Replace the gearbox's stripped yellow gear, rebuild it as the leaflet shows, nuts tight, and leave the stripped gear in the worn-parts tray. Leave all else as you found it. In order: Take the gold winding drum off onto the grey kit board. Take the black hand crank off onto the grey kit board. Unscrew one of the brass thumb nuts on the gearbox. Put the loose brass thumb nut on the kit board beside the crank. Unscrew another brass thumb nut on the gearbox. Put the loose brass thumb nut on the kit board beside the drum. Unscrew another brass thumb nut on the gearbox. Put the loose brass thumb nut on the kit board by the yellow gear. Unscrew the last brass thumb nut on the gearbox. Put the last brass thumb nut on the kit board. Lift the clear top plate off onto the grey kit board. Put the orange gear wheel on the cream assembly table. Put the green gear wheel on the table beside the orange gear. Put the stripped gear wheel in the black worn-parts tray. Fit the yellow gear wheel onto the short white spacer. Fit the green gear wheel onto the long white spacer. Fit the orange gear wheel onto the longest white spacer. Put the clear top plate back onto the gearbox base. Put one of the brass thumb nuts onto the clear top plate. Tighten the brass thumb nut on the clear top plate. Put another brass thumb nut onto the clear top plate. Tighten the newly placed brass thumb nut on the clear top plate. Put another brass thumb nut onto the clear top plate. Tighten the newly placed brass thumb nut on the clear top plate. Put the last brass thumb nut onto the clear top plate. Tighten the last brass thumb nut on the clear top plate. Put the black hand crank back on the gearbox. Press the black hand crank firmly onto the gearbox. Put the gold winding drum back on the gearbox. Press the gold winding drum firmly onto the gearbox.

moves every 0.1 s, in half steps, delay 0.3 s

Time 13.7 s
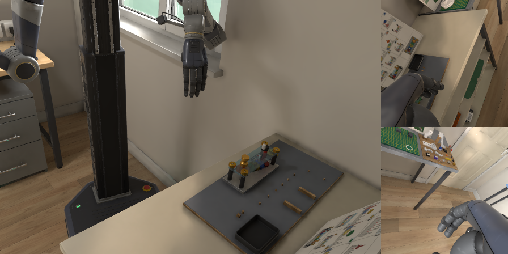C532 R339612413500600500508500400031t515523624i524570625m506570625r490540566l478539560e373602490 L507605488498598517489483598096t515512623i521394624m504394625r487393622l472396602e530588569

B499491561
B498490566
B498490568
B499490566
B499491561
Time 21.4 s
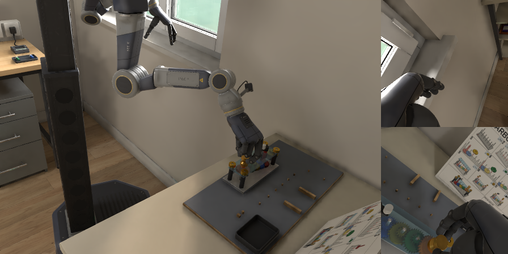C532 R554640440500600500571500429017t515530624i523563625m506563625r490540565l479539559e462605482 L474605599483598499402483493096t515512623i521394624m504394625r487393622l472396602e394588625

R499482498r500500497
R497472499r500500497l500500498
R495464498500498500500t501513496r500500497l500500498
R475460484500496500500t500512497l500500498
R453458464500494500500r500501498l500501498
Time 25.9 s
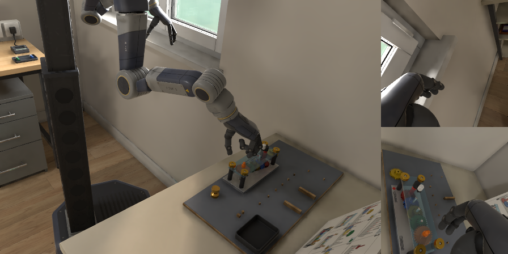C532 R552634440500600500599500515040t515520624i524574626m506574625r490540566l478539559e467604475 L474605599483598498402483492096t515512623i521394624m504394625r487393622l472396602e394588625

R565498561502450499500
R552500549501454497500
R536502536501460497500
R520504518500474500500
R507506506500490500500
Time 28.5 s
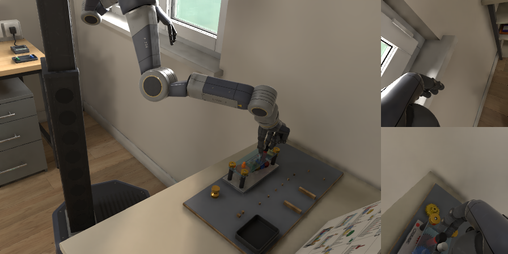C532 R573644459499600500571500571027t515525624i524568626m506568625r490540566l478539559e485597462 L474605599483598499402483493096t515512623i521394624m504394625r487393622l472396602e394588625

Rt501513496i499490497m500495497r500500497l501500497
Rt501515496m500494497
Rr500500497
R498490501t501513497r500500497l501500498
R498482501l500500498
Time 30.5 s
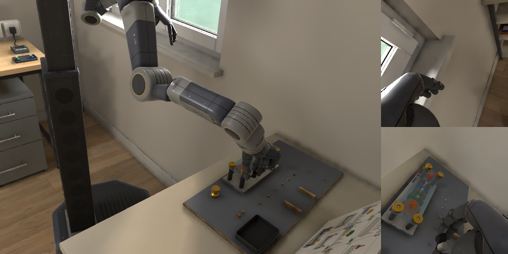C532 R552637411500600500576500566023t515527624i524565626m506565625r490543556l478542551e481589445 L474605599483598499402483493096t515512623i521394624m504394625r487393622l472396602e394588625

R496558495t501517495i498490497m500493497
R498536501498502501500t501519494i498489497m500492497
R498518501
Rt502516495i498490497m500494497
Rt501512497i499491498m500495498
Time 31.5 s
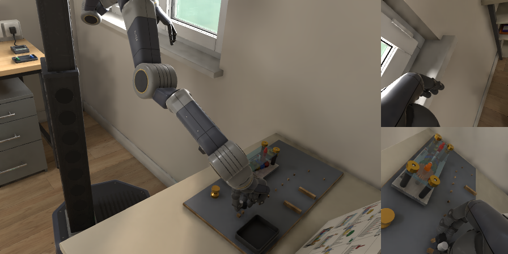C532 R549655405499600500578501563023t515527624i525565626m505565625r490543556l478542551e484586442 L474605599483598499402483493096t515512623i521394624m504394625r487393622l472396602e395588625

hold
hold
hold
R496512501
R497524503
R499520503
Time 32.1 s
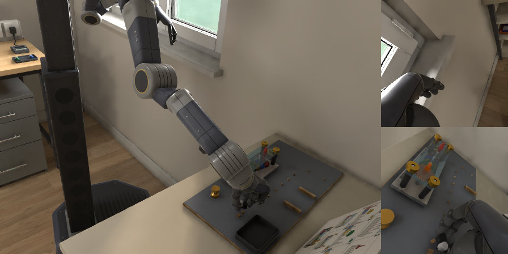C532 R549655405499600500578501563023t515527624i525565626m505565625r490543556l478542551e484586442 L474605599483598499402483493096t515512623i521394624m504394625r487393622l472396602e395588625

R498510501t502513497m501495498
R496506501
R496504501
hold
R498500501
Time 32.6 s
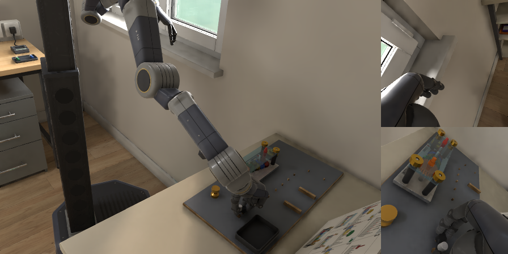C532 R549660406499600500578500563023t515527624i525565626m506565625r490543556l478542551e486585442 L474605599483598499402483492096t515512623i521394624m504394625r487393622l472396602e395588625

hold
hold
R498502501
R496506501t502510498i498494498m500496499
Rt501503499i499498499m500499499
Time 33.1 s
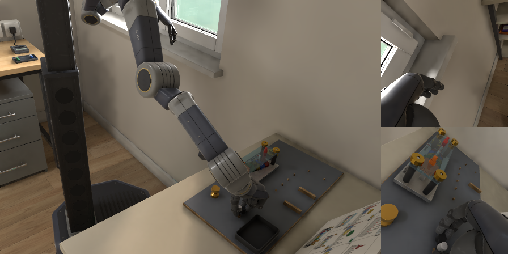C532 R549660406499600500578500563023t515527624i525565626m506565625r490543556l478542551e486585441 L474605599483598499402483493096t515512623i521394624m504394625r487393622l472396602e395588625

Rt500499500i500501500m500501500
Rt500498500i500502500m500502500
Rt500497500i500503500m500504500
Rt500496500i500504500m500505500
Rt500494500i500509500m500508501r500498504l500498503
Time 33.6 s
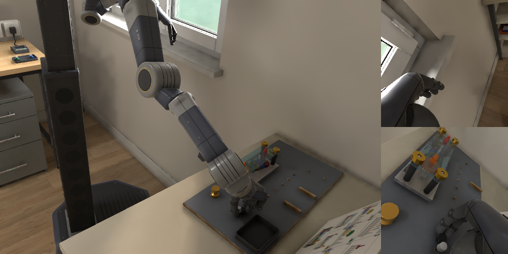C532 R549661406499600500578500563027t515525624i525567626m506566625r490543556l478542551e486585441 L474605599483598499402483492096t515512623i521394624m504394625r487393622l472396602e394588625

Rt500496500i500506500m500505501r500499503l500499503
Rr500498507l501498506
Ri499500499r500500504l501499503
R497496499r500500504l501498504
R497480499r500500502l501499503
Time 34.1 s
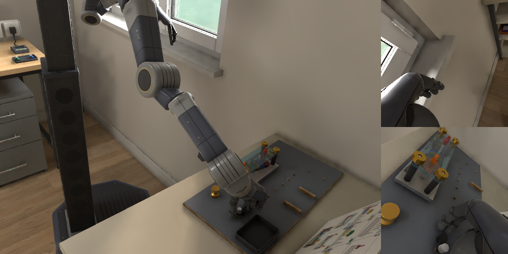C532 R549662406499600500578501563040t515519624i525575626m506574625r490541560l478541554e486585441 L474605599483598499402483493096t515512623i521394624m504394625r487393622l472396602e395588625

R498464501500502500500t500504500i500496500m500495500r500499503l500500503
R499452503500514500500t500505500
R499446503500528500500i500496500m500495500
R498448507500544500500t500504500i500496500m500497500r500500501e457540539
R498452513500556500500t500501500i500499500m500498499
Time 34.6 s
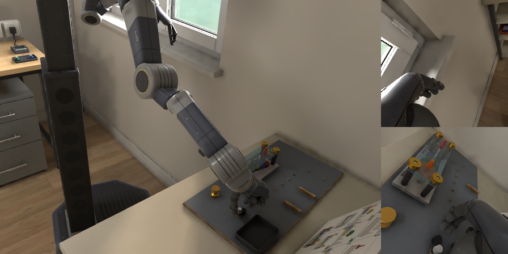C532 R549655406499600500580501559034t515522624i524571625m506571626r490540565l478539559e483588444 L474605599483598499402483492096t515512623i521394624m504394625r487393622l472396602e394588625

R501458521500566500500t501508498i500497499m500495498r500500499l501500499
R503462526499572498500t500502500i500499500m500498500r499500500l501500500
R504470535499578498500t500508498i499496499m500496499r500500498l500500499
R504480541502582499500t499498501i500500501m500502501r500500501l500500501
R506488545502582499500
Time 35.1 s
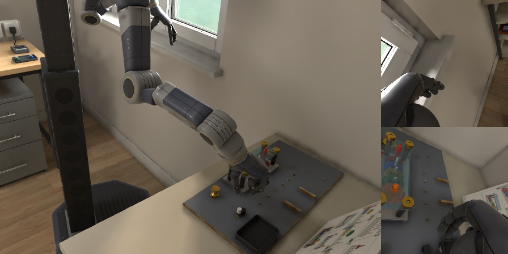C532 R550643410499600500600501508023t516529623i524567625m506565624r490540565l479539559e472600460 L474605599483598499402483492096t515512623i521394624m504394625r487393622l472396602e395588625

R506494545500580500500r500500501
R506498547500576500500
R506498545500572500500t500499500
R505500543500566500500
R504504541500560500500
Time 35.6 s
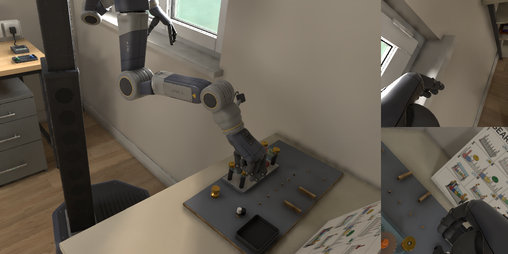C532 R552640422500600500577500437025t515527624i524567626m506567625r490540566l479539560e466605478 L474605599483598499402483493096t515512623i521394624m504394625r487393622l472396602e395588625

R501508525500542500500
R502510510500520500500
R501508502500508500500
hold
R497498499
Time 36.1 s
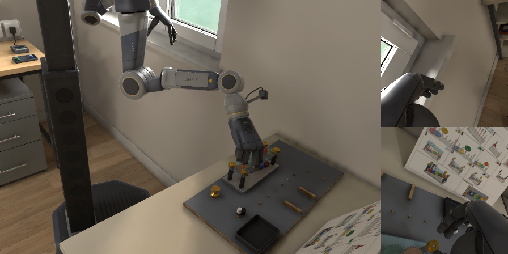C532 R553641431500600500542500409026t515527624i524567626m506567625r490540566l479539560e468605479 L474605599483598499402483493096t515512623i521394624m504394625r487393622l472396602e394588625

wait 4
R499500498
hold
R497500499
hold
hold
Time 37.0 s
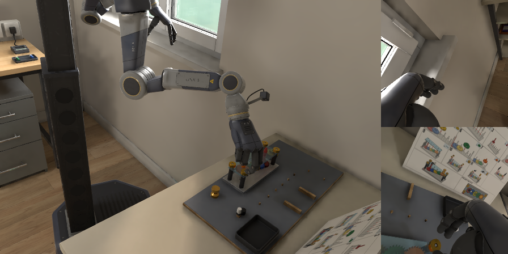C532 R553642431500600500541500409026t515527624i524567626m506567625r490540566l479539560e468605479 L474605599483598499402483493096t515512623i521394624m504394625r487393622l472396602e394588625

R496510501t501502500i500498500m500499500
R496522501501500502500t501508499i500495499m500496499r500500498l500500498
R496522501t500503500i500498500m500498500r500500499l500500499
R497514499t500502500i500496500m500497500r500500501l501500500
R497508499t500497501i500496501m500496501r500500501l500500501
Rt500501500i500499500m500499500
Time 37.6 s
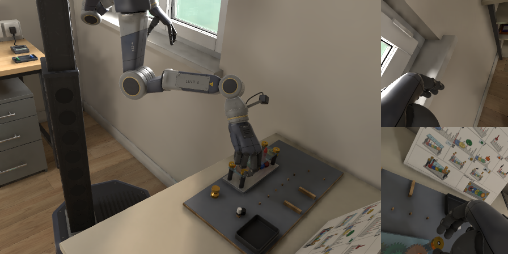C532 R553645431499600500541500409018t515531624i524564625m506564625r490540565l478539559e468605479 L474605599483598499402483493096t515512623i521394624m504394625r487393622l472396602e394588625

Rt501507498i499498499m500498499r500500498l500500499
R498500501500492500500t501514496i499496497m500496497r500500497l501500497
R499498498500462500500t501510497i499496498m500497498r500500497e482502502
R499496496502432499500t501510497i499495498m500495498r500500497l501501497
R501494496501420497500t500511497i499494499r500500497
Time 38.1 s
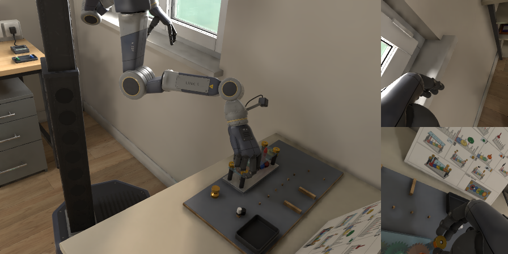C532 R553646431499600500543500410015t515532624i523562625m506562625r490540564l479539558e467605480 L474605599483598499402483493096t515512623i521394624m504394625r487393622l472396602e394588625

R501494497499418498500t499513496r500500497l500500498
R501494497499416498500t499515495i499492498m500495498r500500497l500500498
R502496499499412498500l500500498
R500496500499408498500m500494498r500501497l500501498
R500496500502402499500l500501498e527484428
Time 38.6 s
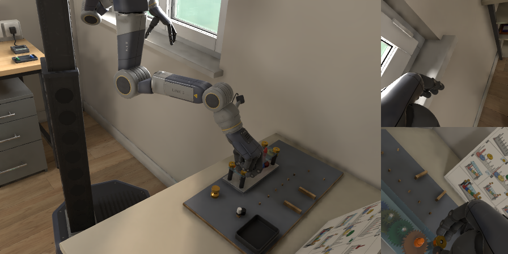C532 R553646431499600500592501462014t516532624i523561625m506561624r490540560l479540554e464605480 L474605599483598499402483493096t515512623i521394624m504394625r487393622l472396602e394588625

R498496501502396499500
R497498499501418497500t500508498i500497499m500497499
R498498501502460499500t501500500i500501500m500500499r500499501l500499501
R499498503500514500500t500499500i500502500m500502500
R499498503500568500500t499498500i500502500m500503500
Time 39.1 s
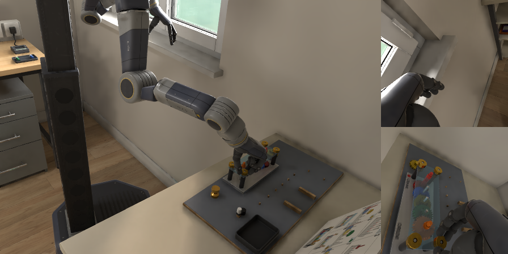C532 R553646430500600499589500546014t516532624i523561625m507561625r490541557l478541552e472601463 L474605599483598499402483493096t515512623i521394624m504394625r487393622l472396602e394588625

R498496501500598500500i500502500
R499494503500602500500
R501494502500598500500
R502498499500594500500e490506548
R501498496499590498500
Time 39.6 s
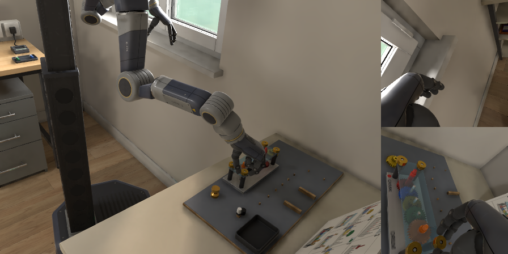C532 R553646431499600500599501489020t515529624i523564625m507564625r490540558l478540553e466605476 L474605599483598499402483492096t515512623i521394624m504394625r487393622l472396602e395588625

R499500498499588498500e508500516
R497500497498588501500
R498500501498574501500i500501500m500501500r500500508l501499507e530498502
R498500501498540501500t500506499i500498500m500499500r500501507l501499506
R499502503500510500500t501512497i499495499m499496499r500501503l501500502
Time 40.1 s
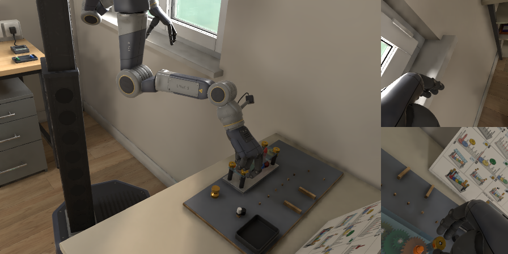C532 R553646430500600501556501417021t515529624i523564625m507564625r490540558l478540553e466605483 L474605599483598499402483493096t515512623i521394624m504394625r487393622l472396602e394588625

Rt502516495i499492498m499493498r500500497l501500497
R497498499500486500500r500500497l501500497
R499498496500452500500t501514496i499494498m500494498r500500497l500500498
R501496496500426500500r500500497l500500498
R501496496500418500500l500500498
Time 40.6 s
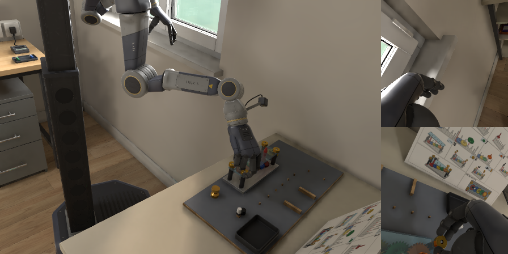C532 R553646431500600500545500411014t515533623i523562625m506562624r491540562l479539556e468605483 L474605599483598498402483492096t515512623i521394624m504394625r487393622l472396602e394588625

R501496497499416498500r500500497l500501498
R504496499499414498500l500501498e507498472
R502496499499408498500
R499496498501402497500t499515495r499501499l500501499e527490441
R500498500502398499500
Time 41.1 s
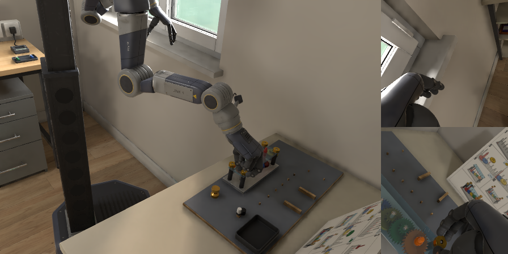C532 R553646431499600500594501466014t516532624i523562624m506561624r491540558l479540553e466605482 L474605599483598498402483493096t515512623i521394624m504394625r487393622l472396602e394588625

R500498500502398499500t499512497i500495499m500497499
R498498501501432497500t500504499i500498500m500499500r501500500
R498500501501480497500t500499500i500501500m500501500l500499500
R499500503500538500500t500498500i499502500m500502500
R499498503501584502500t500498500r500499500
